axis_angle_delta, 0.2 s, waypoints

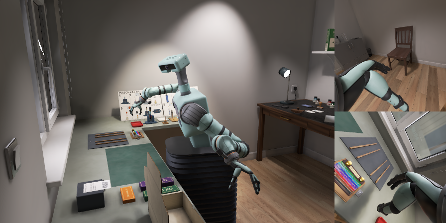R 395 -498 153, 5 -23 -97, 98 18 1, 50, tips 12 8 104, 20 71 105, 5 70 105. L -48 627 116, 23 52 -82, 91 -42 -2, 81, tips 13 10 103, 18 -89 104, 3 -90 105. Base. Camera 316 1463 649, -9 -97 -24, -100 9 -2

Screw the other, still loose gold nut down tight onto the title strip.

right position: -0.2 -0.4 0.5; rotation: -0.64 0.20 0.74 2.5; gripper: 5.0; thumb: 0.0 0.0 0.0; index: 0.0 0.0 0.0; middle: 0.0 0.0 0.0
left position: 0.0 0.0 0.0; thumb: 0.0 0.0 0.0; index: 0.0 0.0 0.0; middle: 0.0 0.0 0.0
base: 0.0 0.0 0.0
